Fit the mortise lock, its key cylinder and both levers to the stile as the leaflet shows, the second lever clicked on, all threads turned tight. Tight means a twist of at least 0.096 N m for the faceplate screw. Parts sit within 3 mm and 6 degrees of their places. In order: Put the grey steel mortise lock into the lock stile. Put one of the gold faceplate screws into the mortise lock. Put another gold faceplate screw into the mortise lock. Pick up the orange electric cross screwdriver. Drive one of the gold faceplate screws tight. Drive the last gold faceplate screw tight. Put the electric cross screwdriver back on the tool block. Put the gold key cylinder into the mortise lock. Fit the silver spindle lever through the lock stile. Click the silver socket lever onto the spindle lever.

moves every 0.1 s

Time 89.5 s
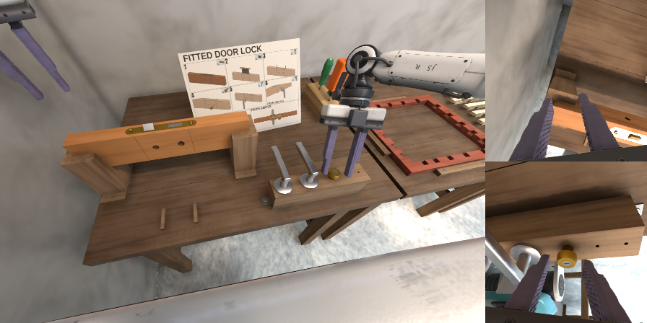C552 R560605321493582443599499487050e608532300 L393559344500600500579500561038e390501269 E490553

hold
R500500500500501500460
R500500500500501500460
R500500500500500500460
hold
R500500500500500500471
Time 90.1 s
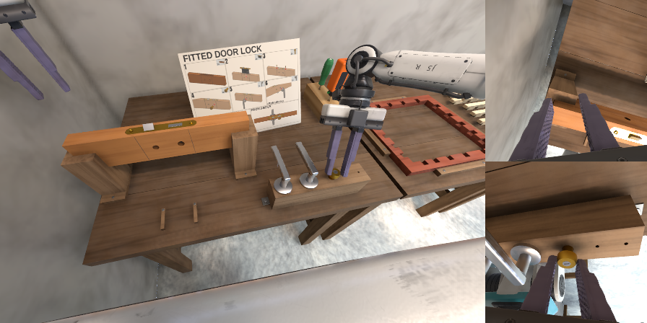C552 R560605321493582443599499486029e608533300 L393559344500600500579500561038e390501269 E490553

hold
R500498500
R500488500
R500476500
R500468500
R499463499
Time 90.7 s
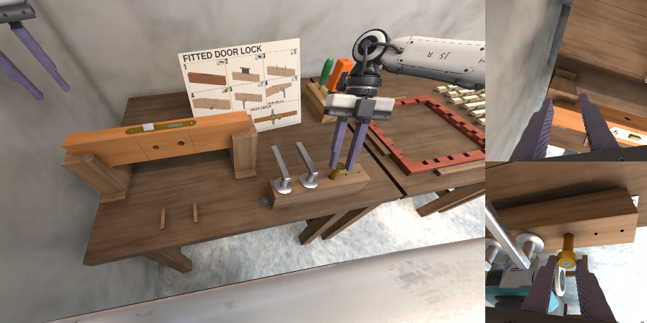C552 R560599321493582444599499486029e609530299 L393559344500600500579500561038e390501269 E490553

R497457499501500500500e501483497
R492455499503500501500e501481496
R479467498509500502500e502484495
R466482498515500503500e502487495
R460491497517499504500
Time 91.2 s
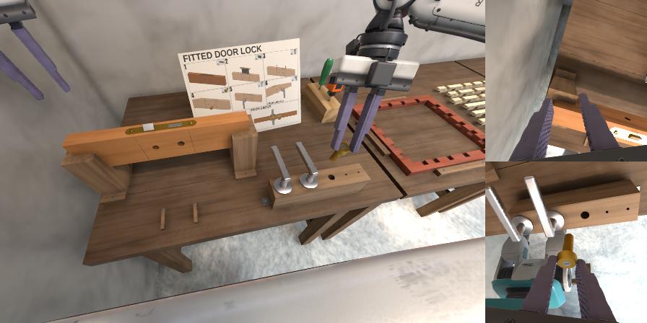C552 R551578320491589456599504486029e610521296 L393559344500600500579500561038e390501269 E490553

R458496497518500504500
R458499498518500504500
R458499499518500505500
R458500500518500505500
R458502501518500504500
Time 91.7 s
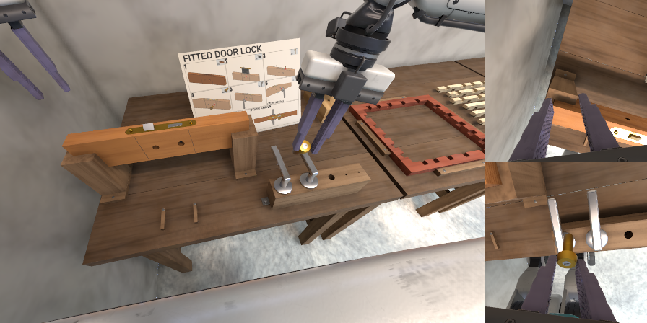C552 R528577319484598488598515490029e608517297 L393559344500600500579500561038e390501269 E490553

R458503501518500504500
R458504501518500505500e482488510
R458505502518500505500e478488512
R458506502518500504500e471488515
R459507501518500504500e466489516
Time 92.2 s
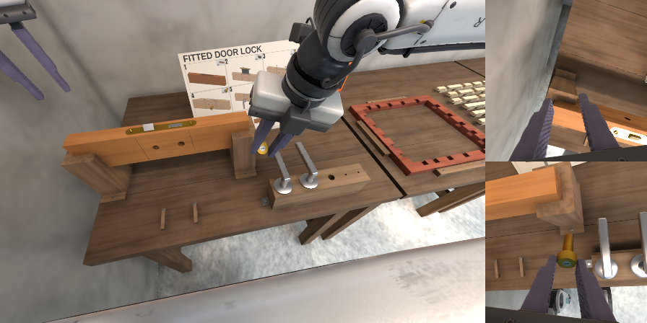C552 R505580320477595522597524497029e596511304 L393560344500600500579500561038e389501269 E490553

R460508500518499504500e462491516
R460509500519499504500e455494517
R461510500519500504500e448497517
R461511499518500504500e442500515
R462513498518500504500
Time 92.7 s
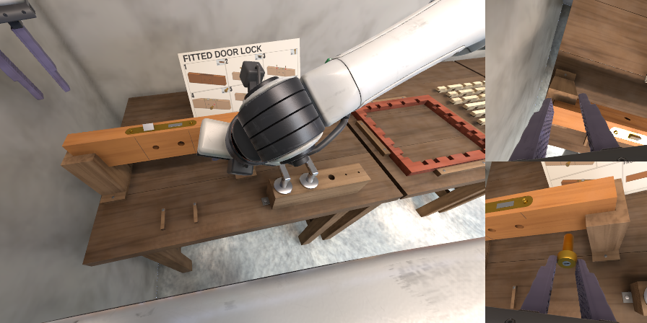C552 R483585319470580552595531508029e569508313 L393559344500600500579500561038e390501269 E490553

R463513498519500504500
R463513499519500504500
R463513501517500504500
R466512502515499503500e447518493
R474509507510499502500e466511493
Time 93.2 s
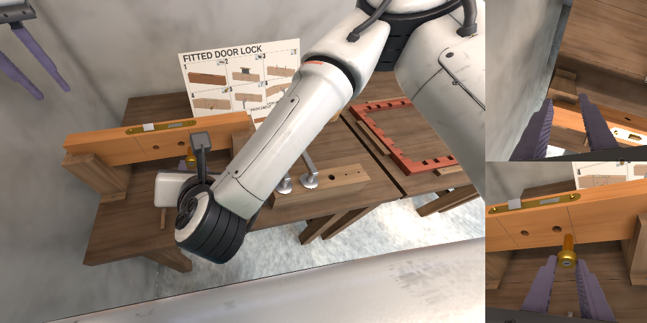C552 R465592319465559573593534517029e536517313 L393560344500600500579500561038e390501269 E490553

R482505511504500501500e486506497
R491502509e498502500
hold
hold
hold
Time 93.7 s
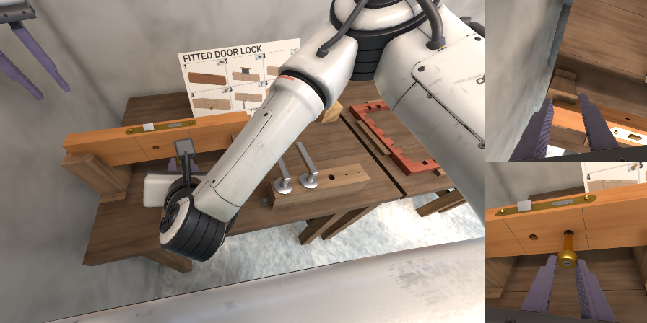C552 R458594322464554576592534520029e532519312 L393559344500600500579500561038e390501269 E490553

R500499502501500501500
R499498504501501501500
R499498505
R498499506
R498500508
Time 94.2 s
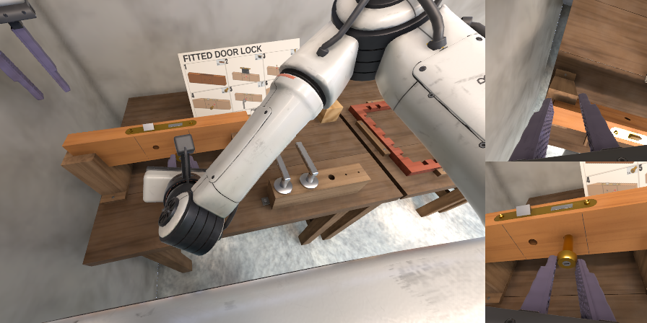C552 R458593324464553577592534519029e532519312 L393559344500600500579500561038e390501269 E490553

R499500508
R499500507
R499500507
hold
hold
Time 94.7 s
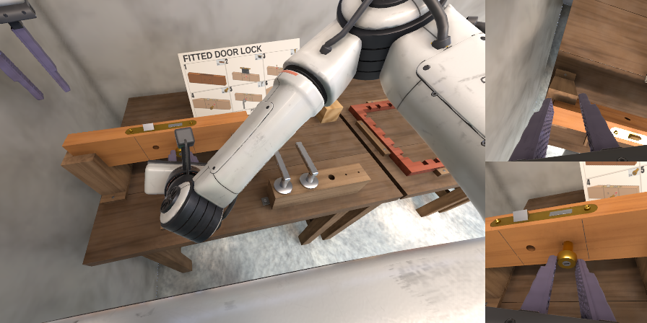C552 R457593328464553577592534519029e534519313 L393559344500600500579500561038e390501269 E490553

hold
R499499506
R497499513
R497500515e505496501
R498500513
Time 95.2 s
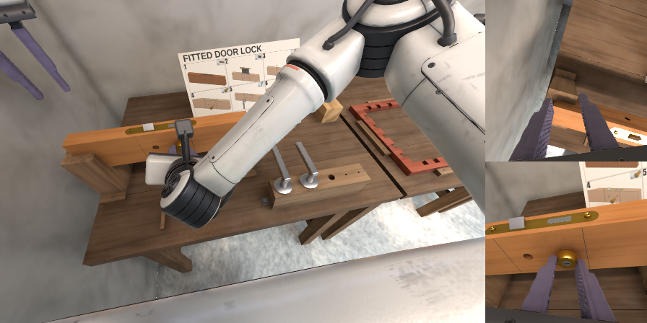C552 R456593333464553577592534519029e535518313 L393559344500600500579500561038e390501269 E490553

R499499508
hold
hold
R500501501
R500502501501501501513
hold
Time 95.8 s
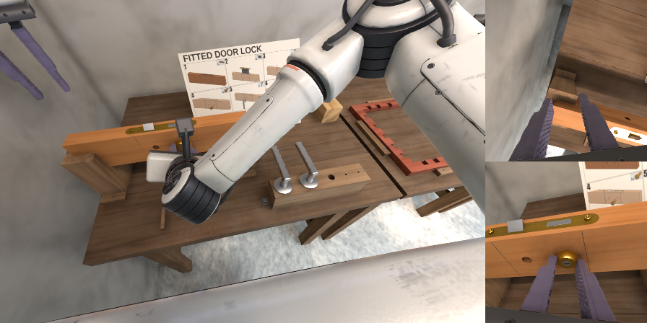C552 R456593334464553577592535519029e536519314 L393559344500600500579500561038e390501269 E490553

R500501501500500500500
R500501501
R501499498
R504495489
R509491479499500499500
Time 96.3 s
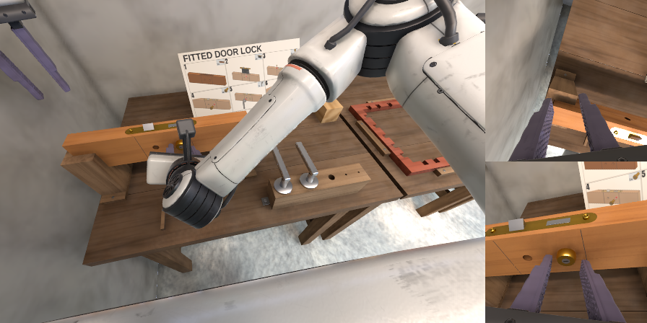C552 R457592331464553577592535519042e536518313 L393559344500600500579500561038e390501269 E490553

R519489475495499497500e511485499
R529486478491498495500e526478500
R536486486488498492500e542476501
R538489492485497491500e552478499
R539490495484497491500e556480495
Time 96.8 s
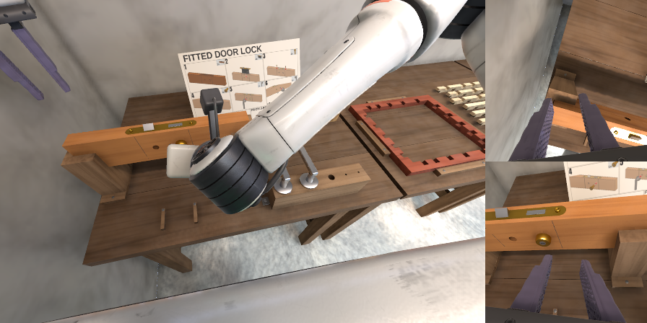C552 R474585323469571563595527517042e552508313 L393560344500600500579500561038e390501269 E490553

R539490497484497491500e555484492
R538493498484496491500e551490490
R538495499484496491500
R538498501484497491500
R537500502485497491500
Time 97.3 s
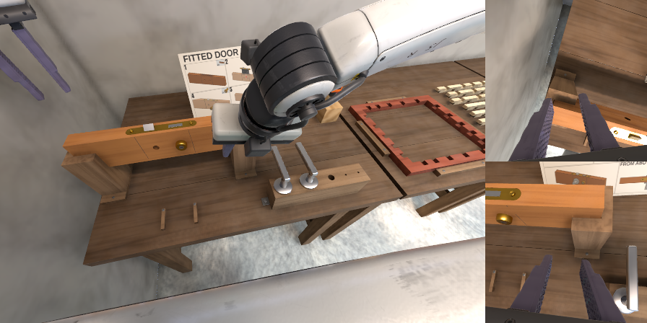C552 R493583322478589540597516517042e580504308 L393560344500600500579500561038e389501269 E490553

R537503503485496491500
R537505505484496490500
R537507506484497490500
R536509506485497491500
R534511506486497492500e509508498
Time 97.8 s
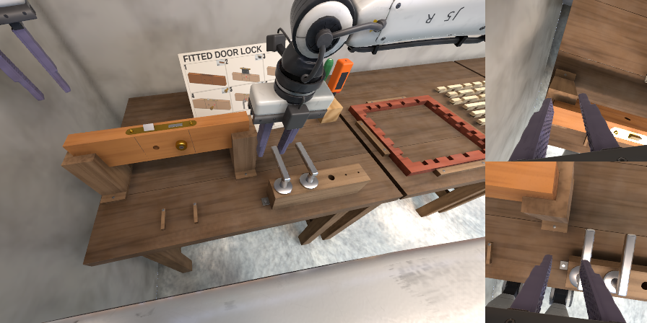C552 R515586325493599509598505521042e592510305 L393560344500600500579500561038e389501269 E490553

R530514505488497492500
R518517504493498495500
R507518502
R502512500
hold
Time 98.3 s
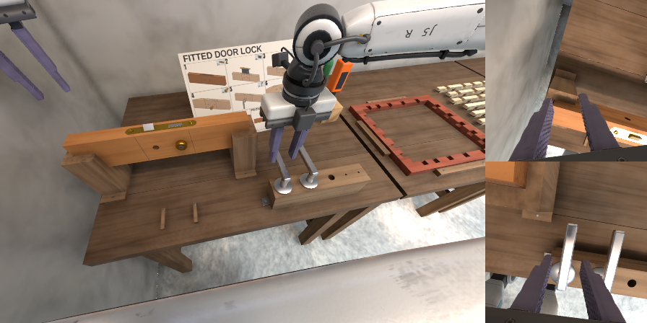C552 R522594326499600500597501523042e594514306 L393560344500600500579500561038e389501269 E490553

hold
hold
R511500503
R523500506499500499500
R531500508498501499500
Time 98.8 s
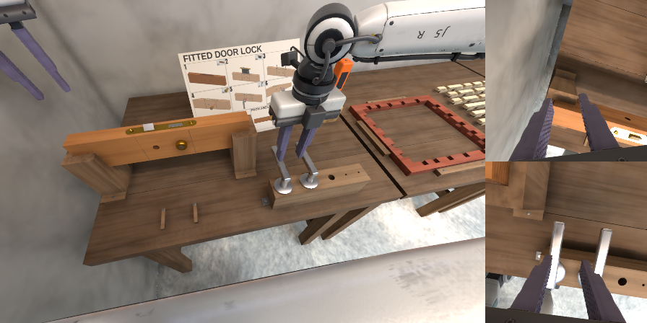C552 R527594328500600499597500523042e597514304 L393560344500600500579500561038e390501269 E490553

R534499509
R530500507499501499500
R521500505
R511500503
hold
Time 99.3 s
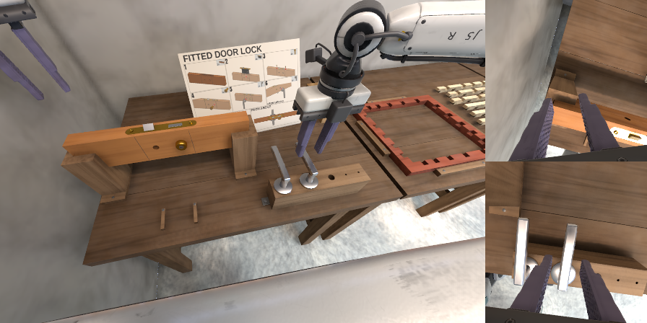C552 R540594331501600497598500522042e606517299 L393560344500600500579500561038e389501269 E490553

hold
hold
R489500497e493494504
R477500495501500500500
R468499493
R465500491502501500500
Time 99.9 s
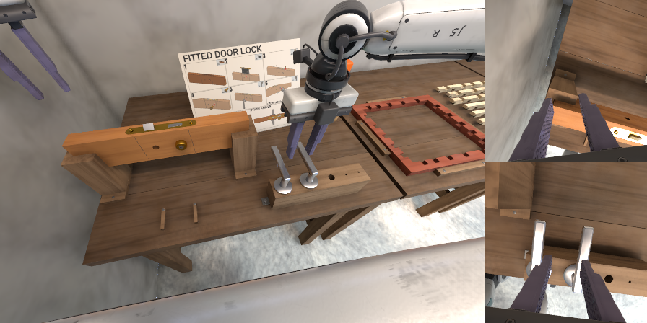C552 R532593329501600499598499522042e600515303 L393559344500600500579500561038e390501269 E490553

R470500492
R479500495
R489500498500500501500
hold
hold
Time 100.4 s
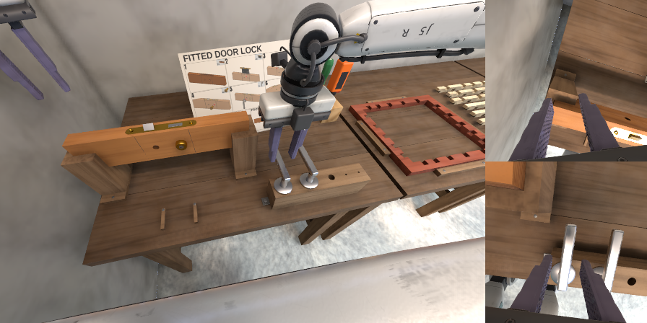C552 R522593327501600500598499521042e593513306 L393559344500600500579500561038e390501269 E490553

hold
hold
Le504494500
Le507488499
Le509486499
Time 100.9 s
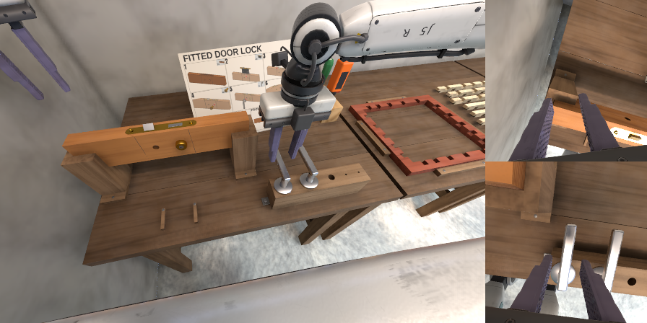C552 R522593326500600500598500521042e593513306 L393560344500600500579500561038e391499269 E490553

Le510487499
Le510488500
Le511488500
hold
hold
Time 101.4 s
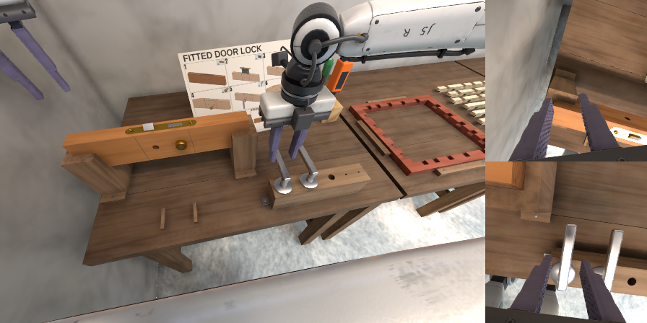C552 R522593327500600500598500521042e593513306 L393559344500600500579500561038e396493269 E490553

hold
R500511500
R500522499
R500524499
R500519500501499500500
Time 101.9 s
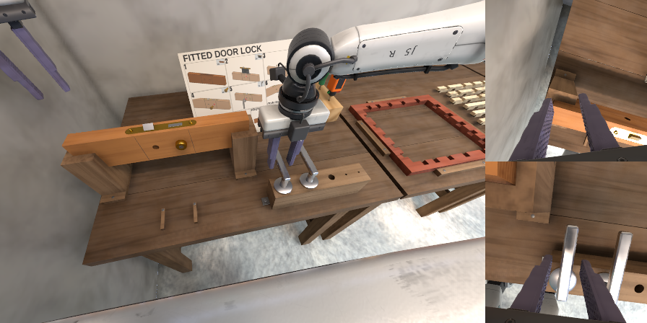C552 R522600326500600500598500521042e592516308 L393559344500600500579500561038e396493269 E490553

R500511500
hold
hold
R500500500500500500460
R500500500500501500460e498496500
R500500500500501500460
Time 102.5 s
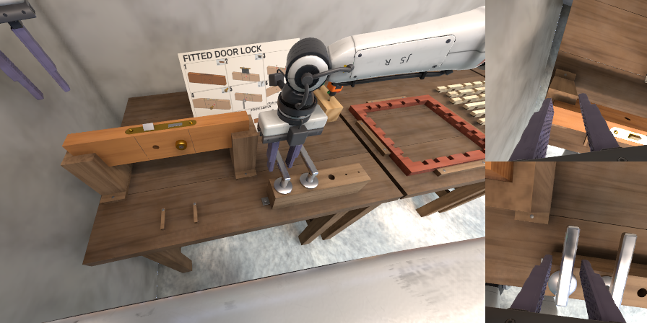C552 R522603326500600501598499522042e592517308 L393559344500600500579500561038e396493269 E490553

R500500500500500500464
hold
hold
R500498500
R500487500
R500474500
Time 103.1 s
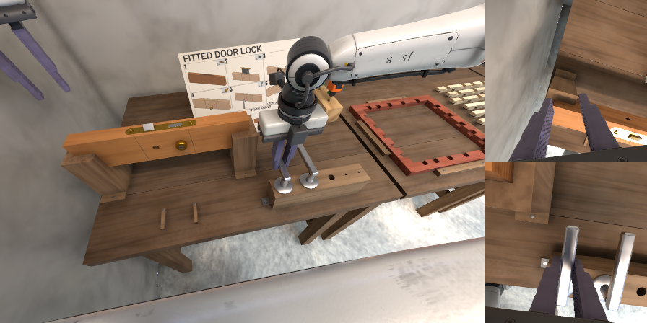C552 R522603326500600501598499521017e592516308 L393560344500600500579500561038e396493269 E490553

R500465500
R500460500
R499458499498501501500
R497461498496504502500
R494476497493508504500
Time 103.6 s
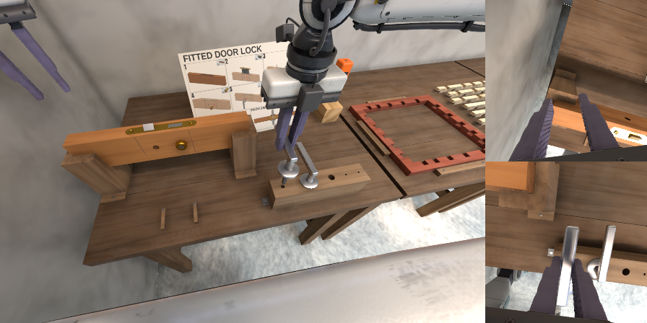C552 R521581326499600498598502519017e594509304 L393560344500600500579500561038e396493269 E490553

R491492495489511505500
R490500495488512506500
R489501495488512507500 L502500500500499500506
R489500494488513507500e502507501 L510500496500496499500
R489500495488513507500e502506501 L520500492499492498500e495499494
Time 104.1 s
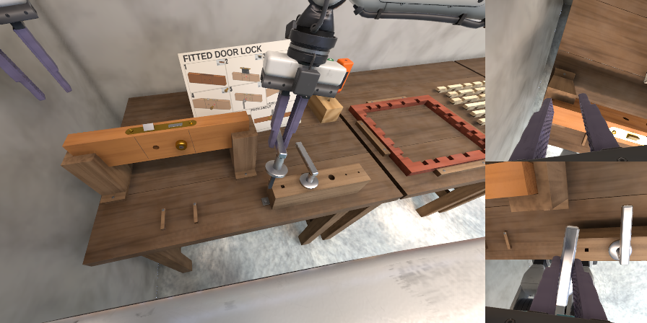C552 R516579323486597480599513497017e594512305 L394560344500600500578500562038e396492268 E490553

R489499495488512507500 L530501488499488497500e491500492
R489499495488512507500 L538502486499485495500e489502492
R489500496488513506500 L542501485499483495500e488505493
R489499496488513506500 L543500485498482495500e488508495
R489499496488512507500 L543501485498482494500e488511498
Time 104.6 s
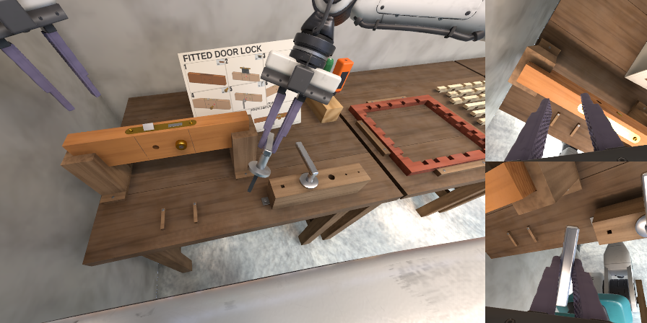C552 R510579320466587463592522467017e596517306 L415560336508600500557496582044e390494264 E490553

R489499496488512507500 L542502485498483494500e491509498
R488500497488512507500 L542501485499483494500
R488500497488513507500 L543501485499482494500
R489500497488513507500 L543500486498482495500
R490501497488512507500 L542500486498483495500
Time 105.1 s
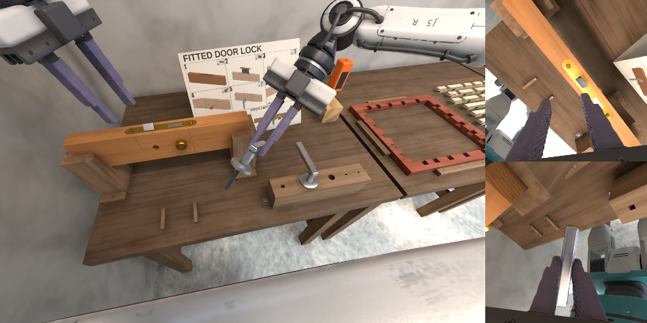C552 R503579319446572456578522441017e600524305 L438561328517598502526494596044e389494262 E490553

R489501497487512507500 L542501486498483494500e506489497
R489501498487513506500 L542501485498483494500
R489501498488513506500 L542501485499483495500
R490501498488512507500 L542501486499483495500
R490500498488512507500 L542500486499482494500
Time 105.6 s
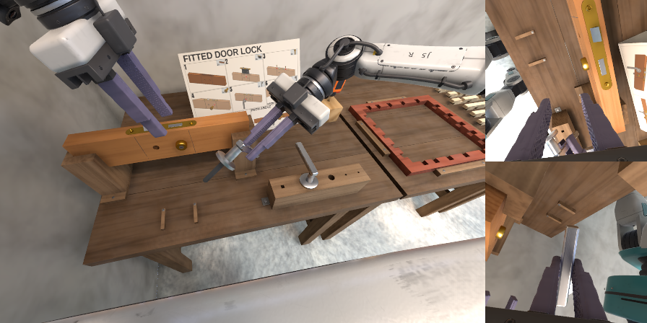C552 R497580317428553456559514421017e605532302 L461561321525597506494495600044e394488262 E490553

R490501499488512507500 L541500486499482494500e516485498
R490501499489512506500 L539501487499484495500e518484498
R491500500490511506500 L535501488499486495500e518486499
R493500500492508505500 L528500491499489496500
R496500500494506503500 L519500494499492497500
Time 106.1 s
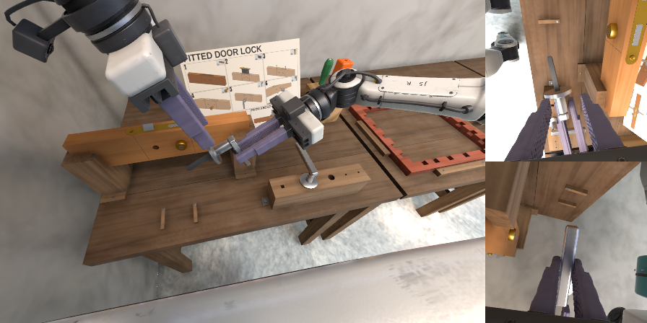C552 R492580317414536463540503409017e609538299 L481562314530594513465499594044e403480261 E490553

R498500500 L510500497499496498500
R499500500499501501500
hold
hold
L503508501
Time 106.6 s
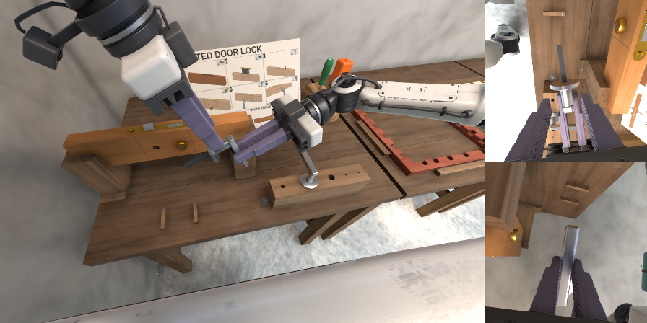C552 R492580317413534465538500407017e610539298 L483562314531594513462500593044e404479261 E490553

L505517502
L506521503
L506520503500501501500
L506517502
L505513502501500500500
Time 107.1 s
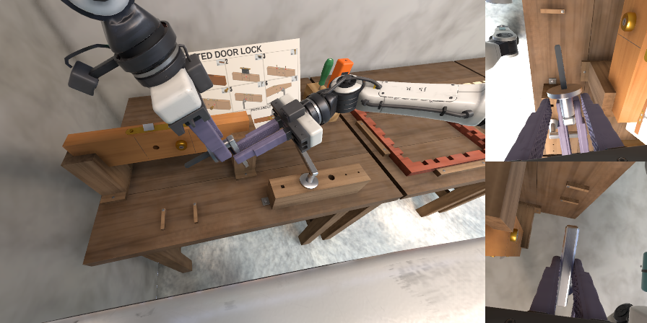C552 R492580317413534465538500407017e610539298 L487572315531594512463500593044e408481267 E490553

L502507501
hold
hold
L500500500500500500460
L500500500500500500460
L500500500500500500460
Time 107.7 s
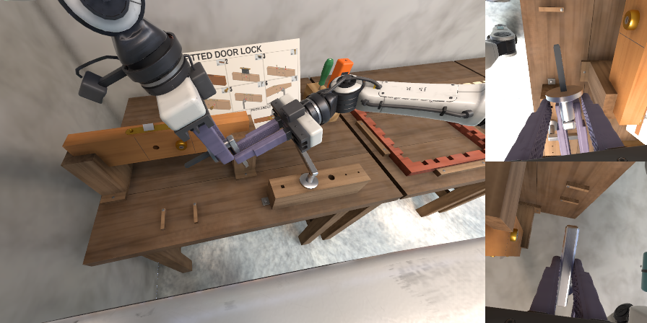C552 R492580317413534465538500407017e610539298 L487573315531594513463499593044e409482267 E490553

hold
L500500500500500500464
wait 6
R500499500500500500523
hold
hold
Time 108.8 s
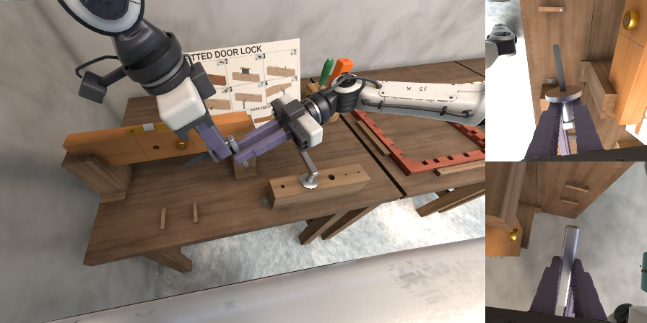C552 R492580317413534465538500407017e610539298 L487573315531594513463499593018e409482267 E490553

hold
hold
hold
R506497502
R515491505
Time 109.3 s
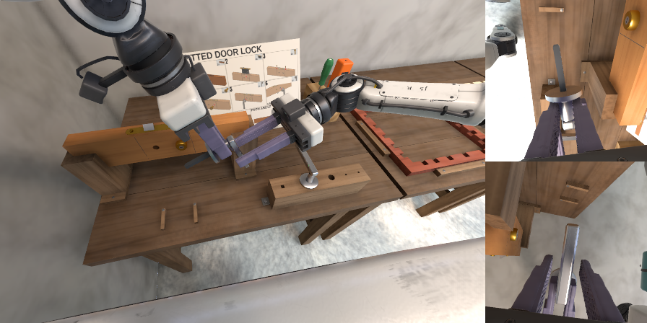C552 R493580317413534465538500407040e610539298 L487574315531594513463500593018e409482267 E490553

R523488505503497499500 L499500500500502500500
R527490500507492496500 L495501499501506501500
R526493496510489494500 L491503498501511502500
R525495494511488494500 L488505496501515503500e491507501
R524496493511487494500 L486505496502517503500
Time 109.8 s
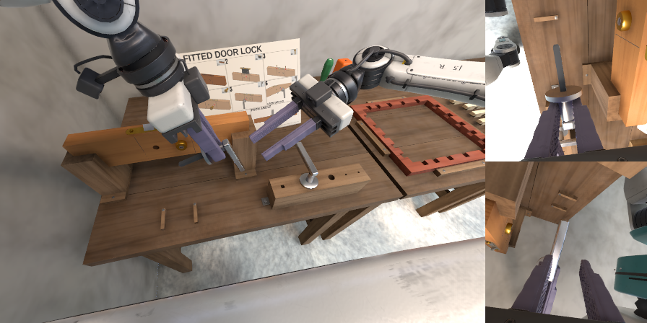C552 R506575317421545458551509414040e614534294 L484575314530595509478497597018e406484268 E490553

R524496492511487494500 L485505496502518504500
R524496493512487494500 L485505496502518504500
R524497493512487494500 L485506497502517503500
R524497493512487493500 L486506496501517503500
R523496494511488493500e501487497 L485505496501518504500
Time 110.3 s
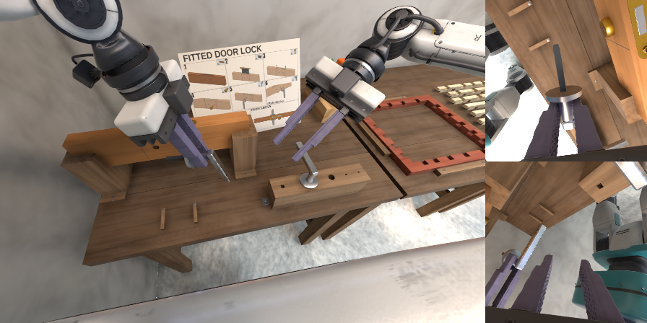C552 R519573313438563454571520432040e615529292 L476578312526597503511493599018e400490269 E490553

R523497495511488494500 L485505496502518504500
R521499497511487494500 L485506497502518503500
R519501500512487493500 L485506496501518503500
R516503502512487493500 L485505497501517504500e495504500
R514505504511487494500 L485505497502517504500e496502499
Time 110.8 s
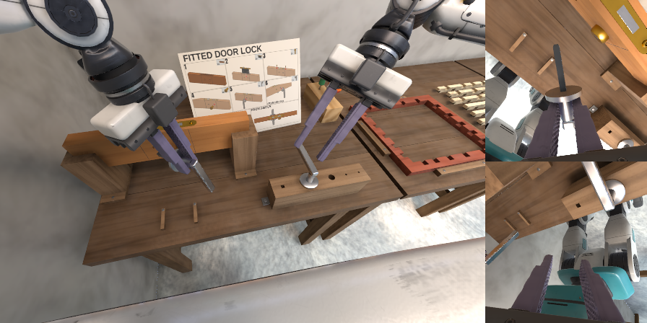C552 R531573313457580457587523456040e615524291 L467581310519598498544493589018e396494269 E490553

R512507507511487494500 L486506497502518504500e495504499
R510509511512488493500 L485508497502518503500e495506500
R508510513512488493500 L485508498502518503500
R507511513511487494500 L485508498502518504500
R506512514511487494500 L485508498501517504500
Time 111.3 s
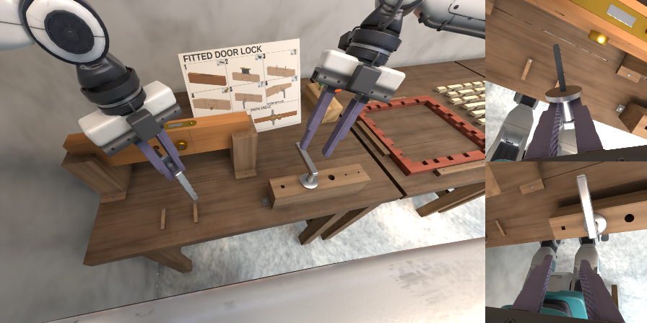C552 R536578319476592468597519483040e612521295 L459586309512599497573493569018e393497269 E490553

R506512515512488494500 L486509499501517503500
R506512515512488494500 L485509499502518503500
R505511514512488494500 L486509499502518504500
R505511515512488493500 L486509499502517504500
R506512515512488494500 L486509499502517504500e497502498
